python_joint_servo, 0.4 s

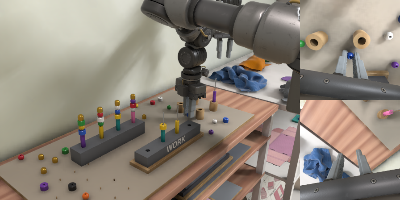R joints 124 27 -130 107 -60 23 -159, 519 -240 187, 0 1 -100, 58 81 0, 30. L joints 100 2 -120 97 -60 6 78, 488 43 38, 1 0 -100, -96 27 -1, 14. Torso joints 699. Base. Camera -70 906 521, 60 -70 -39, -76 -65 0
right.servo_j([2.168, 0.466, -2.264, 1.865, -1.039, 0.399, -2.773])
right.gripper.move(0.030)
left.servo_j([1.749, 0.035, -2.089, 1.687, -1.046, 0.113, 1.366])
left.gripper.move(0.014)
torso.move(0.699)
base.move(0.000, 0.000, 0.000)

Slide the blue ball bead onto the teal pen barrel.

right.servo_j([2.168, 0.465, -2.264, 1.865, -1.039, 0.400, -2.772])
left.servo_j([1.884, 0.196, -2.075, 1.828, -1.067, 0.187, 1.381])
left.gripper.move(0.010)
